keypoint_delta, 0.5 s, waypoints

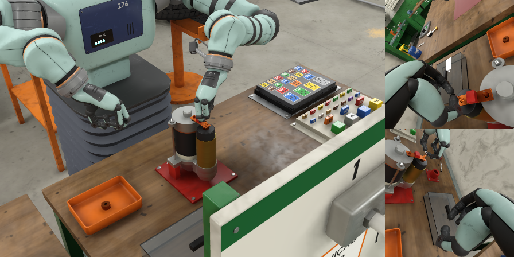R -187 543 727, 0 100 0, 98 0 -20, 6, tips 14 26 91, 15 52 91, 5 37 62. L 10 591 826, 0 100 0, 37 0 93, 1, tips 15 -28 91, 15 -46 92, 6 -38 53. Base. Camera 795, -2 60 80, 100 3 0

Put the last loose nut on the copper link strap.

R500500500496500501504500499t500500500i500500500m500500499 L499511500497500496501500504t501493497i501507496m500500501 B500500500
